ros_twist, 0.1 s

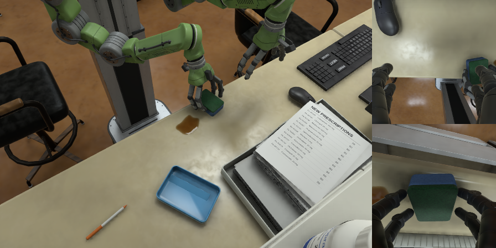R 522 102 27, 41 9 -91, -22 98 0, 78, tips 18 -51 147, 18 43 147, -18 43 147, -18 -43 147. L 579 264 175, 0 0 -100, 0 -100 0, 126, tips 18 74 147, 18 -74 147, -18 -74 147, -18 74 147. Camera 993 -305 845, -44 29 -85, 55 84 0

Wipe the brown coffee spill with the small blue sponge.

right_twist: {linear: {x: 0.000, y: 0.000, z: 0.000}, angular: {x: 0.00, y: 0.00, z: 0.00}}
right_gripper: {position: 0.059}
right_thumb: {thumb_x: 0.000, thumb_y: 0.027, thumb_z: 0.001}
right_index: {index_x: 0.000, index_y: -0.030, index_z: 0.000}
right_middle: {middle_x: 0.000, middle_y: -0.030, middle_z: 0.000}
right_ring: {ring_x: 0.000, ring_y: 0.030, ring_z: 0.000}
left_twist: {linear: {x: 0.000, y: 0.000, z: 0.000}, angular: {x: 0.00, y: 0.00, z: 0.00}}
left_gripper: {position: 0.126}
left_thumb: {thumb_x: 0.000, thumb_y: 0.000, thumb_z: 0.000}
left_index: {index_x: 0.000, index_y: 0.000, index_z: 0.000}
left_middle: {middle_x: 0.000, middle_y: 0.000, middle_z: 0.000}
left_ring: {ring_x: 0.000, ring_y: 0.000, ring_z: 0.000}
